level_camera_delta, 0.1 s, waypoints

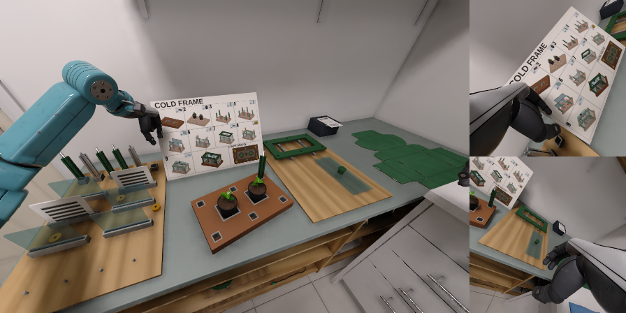R 457 220 181, 0 100 0, 4 0 100, 46, tips 15 16 124, 24 77 125, 6 77 125. L -262 267 453, 2 100 2, -12 3 -99, 13, tips 16 -27 124, 15 -67 126, 7 -43 74. Base. Head 6 37. Camera 1271, 0 61 80, 100 0 0

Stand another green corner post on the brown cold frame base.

R499500500500500500500t500500500i500499500m500500500 L424503505500481501499t500500500i500500500m500500500 B500500500 E501500
